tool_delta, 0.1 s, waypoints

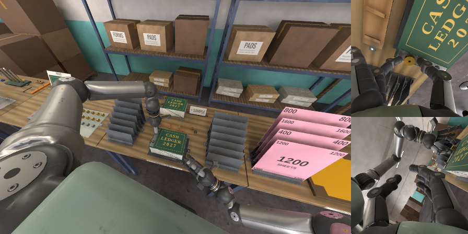R 57 559 213, -76 -41 50, -12 85 51, 32, tips 0 -27 146, 23 9 146, 0 23 147, -23 23 147. L -122 637 451, 0 100 0, 10 0 -100, 32, tips 0 26 145, 23 -101 131, 0 -24 147, -23 -102 129. Base. Camera 751, 0 75 66, 100 0 0

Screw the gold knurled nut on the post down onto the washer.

R500500500500500500499t500500500i500501500m500500500r500501500 L499500500500500504487t500493500i500498498m500507500r500500500 B500500500
